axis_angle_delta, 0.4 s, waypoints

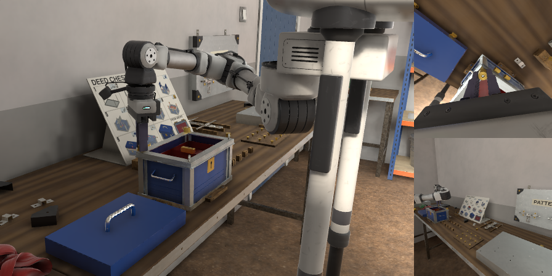R 575 114 144, 0 0 -100, 78 -62 0, 18. Base. Camera -33 864 445, 47 -84 -28, -87 -49 2

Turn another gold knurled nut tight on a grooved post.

position: 0.0 0.0 0.0; rotation: 0.00 0.00 -1.00 41.3; gripper: 0.0
base: 0.0 0.0 0.0
